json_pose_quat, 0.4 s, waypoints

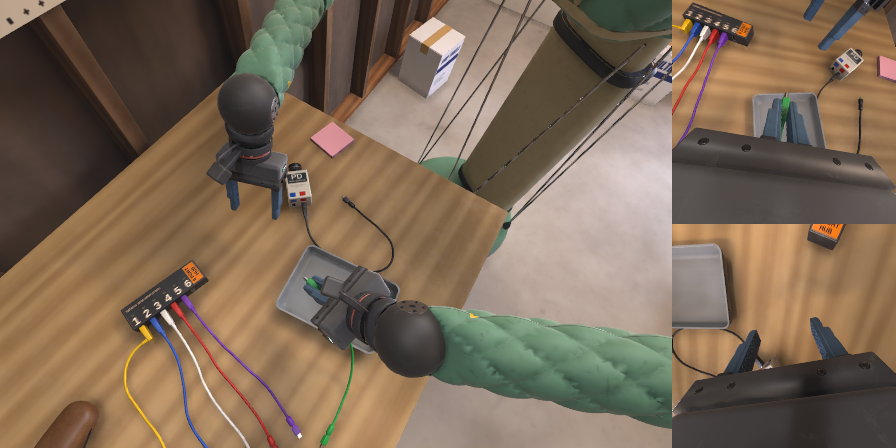R 850 140 91, 18 28 -94, 81 -59 -2, 70. L 802 334 115, 33 -67 -67, -89 -45 0, 9. Camera 865 488 696, -22 -38 -90, -92 38 6
{"right": {"position": [0.850, 0.140, 0.091], "rotation": [0.088, -0.879, -0.446, -0.146], "gripper": 0.070}, "left": {"position": [0.802, 0.334, 0.115], "rotation": [0.215, 0.777, -0.479, 0.346], "gripper": 0.009}}

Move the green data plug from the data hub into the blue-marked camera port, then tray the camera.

{"right": {"position": [0.751, 0.098, 0.081], "rotation": [0.136, -0.763, -0.608, -0.172]}, "left": {"position": [0.803, 0.334, 0.115], "rotation": [0.215, 0.777, -0.480, 0.347], "gripper": 0.000}}
